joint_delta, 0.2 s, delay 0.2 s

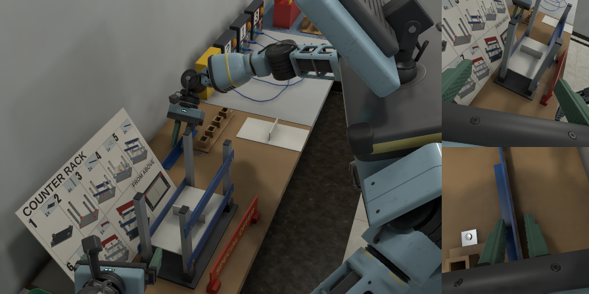R joints 84 44 -86 42 -48 65 -97, 593 -380 21, 17 62 -77, 97 -25 1, 25. L joints 63 32 -6 76 -80 101 -64, 551 266 264, 5 -91 -40, -100 -5 -1, 110. Torso joints 467. Base. Camera 294 826 986, 10 -78 -62, -99 -13 -1

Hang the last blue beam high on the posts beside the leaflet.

R500500500500500500500475 B500500500
